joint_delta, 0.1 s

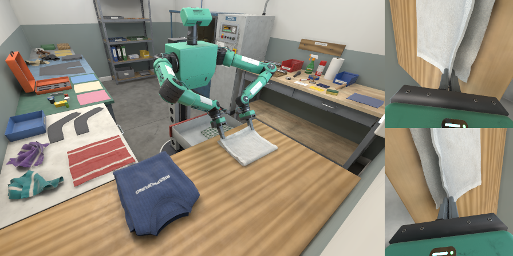R joints 90 24 -125 119 -149 76 30, 542 -89 870, 64 -4 -77, 77 -5 64, 3. L joints 77 42 -110 118 23 -67 4, 573 160 861, 64 -4 -77, -77 5 -64, 3. Torso joints 675. Base. Camera 1130 -772 1555, -66 49 -58, 58 81 3

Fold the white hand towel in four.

R485500494504476507515498 L492502497501489500505497 B500500500
